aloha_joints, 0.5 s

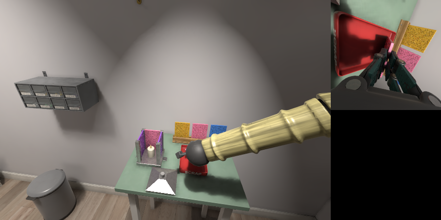R joints 124 5 57 119 -132 -56 24, 673 215 91, 71 28 -64, 59 25 77, 9. Torso joints 509. Base. Camera 128 48 588, 76 47 -44, 53 -85 0
[2.163, 0.082, 0.996, 2.070, -2.300, -0.970, 0.419, 0.08, 0.509, 0.000, 0.000, 0.000]

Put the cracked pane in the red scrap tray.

[2.155, 0.081, 0.990, 2.074, -2.298, -0.964, 0.420, 0.22, 0.509, 0.000, 0.000, 0.000]
